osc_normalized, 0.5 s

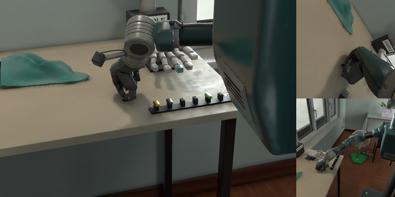R 580 185 3, 0 -12 -99, 94 35 -4, 0, tips 18 36 106, 18 58 108, 7 44 74, -10 41 65, -21 39 60. Base. Camera -444 301 534, 88 -15 -46, -17 -98 -2

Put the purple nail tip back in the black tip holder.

[-0.001, -0.003, -0.036, -0.010, 0.020, -0.002, 1.00, 0.000, 0.000, 0.000, 0.000, 0.000, 0.000, 0.000, 0.000, 0.000, 0.000, 0.000, 0.000, 0.000, 0.000, 0.000, 0.000, 0.000, 0.000]
